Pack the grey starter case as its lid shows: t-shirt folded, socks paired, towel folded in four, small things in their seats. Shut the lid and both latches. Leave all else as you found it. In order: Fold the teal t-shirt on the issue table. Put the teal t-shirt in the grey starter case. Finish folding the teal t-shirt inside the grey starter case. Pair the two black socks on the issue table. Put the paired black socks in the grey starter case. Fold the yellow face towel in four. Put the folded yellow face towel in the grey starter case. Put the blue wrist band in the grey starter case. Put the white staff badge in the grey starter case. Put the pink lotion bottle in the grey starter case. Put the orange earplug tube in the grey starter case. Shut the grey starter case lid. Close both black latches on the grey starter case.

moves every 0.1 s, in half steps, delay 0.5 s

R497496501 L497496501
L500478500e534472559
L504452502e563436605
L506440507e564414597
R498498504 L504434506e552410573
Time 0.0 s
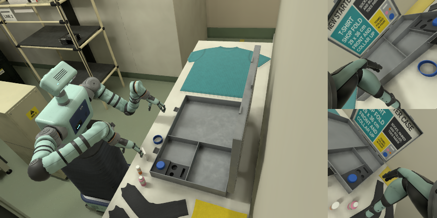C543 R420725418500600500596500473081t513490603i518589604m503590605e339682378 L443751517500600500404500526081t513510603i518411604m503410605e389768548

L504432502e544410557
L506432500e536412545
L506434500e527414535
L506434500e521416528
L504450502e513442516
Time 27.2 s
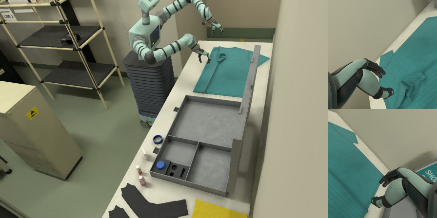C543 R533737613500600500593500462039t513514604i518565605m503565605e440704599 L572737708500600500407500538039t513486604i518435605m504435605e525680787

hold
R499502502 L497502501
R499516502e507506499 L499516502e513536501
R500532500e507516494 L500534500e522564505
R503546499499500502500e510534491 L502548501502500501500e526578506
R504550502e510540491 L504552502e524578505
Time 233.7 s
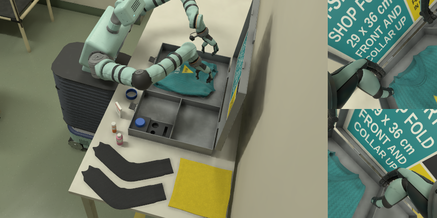C553 R568819542500600500596500472038t512514604i518564605m504565605e489776498 L580819592500600500404500527039t513486605i518435605m503435605e534770670

R497498498 B492440480
B492437479
B492434479
B492431478
B491430477
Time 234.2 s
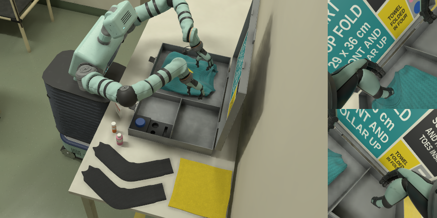C553 R555819512500600500594500467038t512514604i518564605m504565605e474776472 L569819562500600500405500532039t513486605i518435605m503435605e527770642

B491430477
B491430477
B491431477
B491433478
B492435479
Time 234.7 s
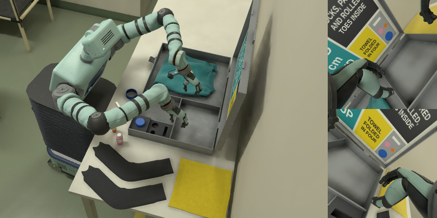C553 R532819469500600500592500460038t512514604i518564605m504565605e448776436 L550819517500600500408500540039t513486605i518435605m503435605e515770601

B493438480
B493441481
B493446482
B494451484
B495456486
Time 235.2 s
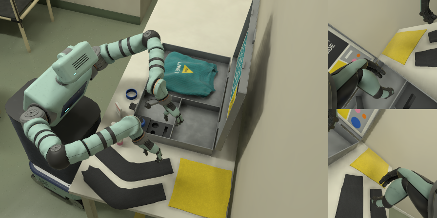C553 R502819424500600500588500452038t512514604i518564605m504565605e416776399 L525819470500600500412500548039t513486605i518435605m503435605e498770557

B495461487
B496467489
B497474492
B498482494
B499488496
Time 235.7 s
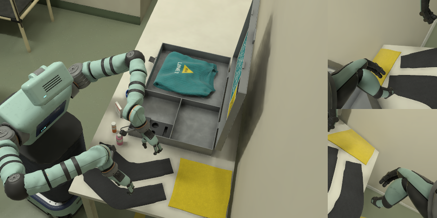C553 R476819389500600500584500446038t512514604i518564605m504565605e388776370 L501819434500600500416500554039t513486605i518435605m503435605e481770523

hold
hold
hold
hold
hold
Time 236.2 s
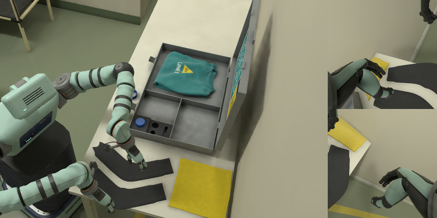C553 R461819372500600500582500443038t512514604i518564605m504565605e373776356 L488819415500600500418500557039t513486605i518435605m503435605e471770505

hold
hold
hold
hold
hold
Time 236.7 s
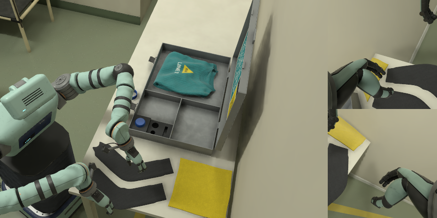C553 R460819371500600500582500442038t512514604i518564605m504565605e371776355 L488819414500600500418500557039t513486605i518435605m503435605e470770503

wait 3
L506498501498508499500
L518498501497516498500
L528502499497524496500
L537508500497530496500
L538512501497532498500
L537514500497532498500
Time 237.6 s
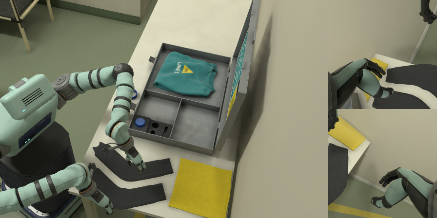C553 R460819371500600500582500442038t512514604i518564605m504565605e371776355 L488819414500600500418500557039t513486605i518435605m503435605e470770504

L537516500499532497500
L537522500499532497500
L536530497500532500500
L536540497503530502500t500501500i500499500m500499500
L533552498506530501500
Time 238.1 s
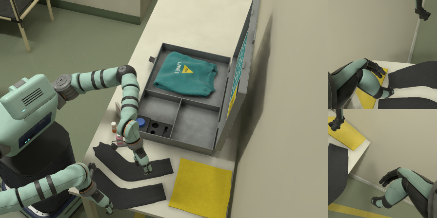C553 R460819371500600500582500442038t512514604i518564605m504565605e371776355 L496821414501600498434502575039t513486605i518435605m503435605e474777507

L531558499508530502500
L524548498508524502500
L514534499506516501500
L504516500
L497502501501502498500
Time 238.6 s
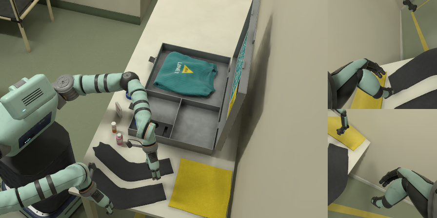C553 R460819371500600500582500442038t512514604i518564605m504565605e371776355 L507829413500600499460501591039t513486605i518435605m503435605e477788506

hold
L497496501
hold
R498498503503500499500
R498500512507500499500
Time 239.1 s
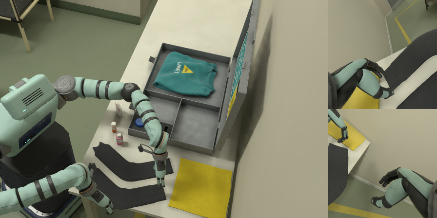C553 R460819371500600500582500442038t512514604i518564605m504565605e371776355 L513841412498600505478495597040t513487605i518435605m503434605e478797500

R499504522514500499500e503506502
R499508534523498497500e504508500
R499508547531500497500e505510496
R499508559541502496500e505514496
R499506571550502496500e501516494
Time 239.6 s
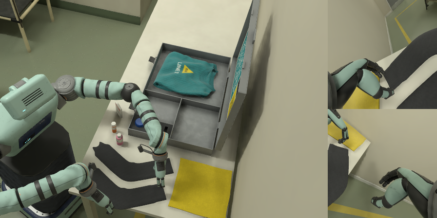C553 R460819372500600502582501442038t512514604i518564605m504565605e371776355 L513841412499600505478495597040t513487605i518435605m503434605e478797500

R497498579559504496500e505514496
R497488588567508499500e503516495
R497478592577514502500e499518493
R497462592585518504500e499518493
R498448586592524508500e496520491
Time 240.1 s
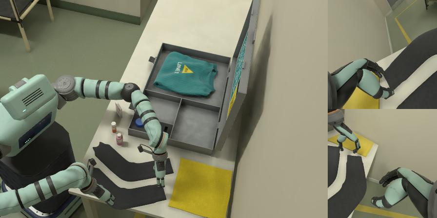C553 R461822385503595530582515444038t512514604i518564605m504565605e371778354 L513841412499600505478495597040t513487605i518435605m503434605e478797500

R503434573601530513500e497526489
R508422555604534519500e499526490
R515418534609538527500e499528490
R523418508612542533500e497530489
R529428482615546539500e497530489
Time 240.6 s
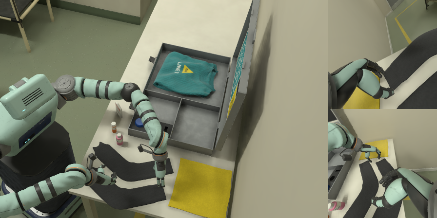C553 R461815411511554584575551457038t512514604i518564605m504565605e371780353 L513841412499600505478495597040t513487605i518435605m503434605e478797500

R532446459616550547500e497532489
R536464440615550553500e496526491
R531478428613548556500e495518493
R523492426608546561500e494512494
R512506429606546561500e493504496
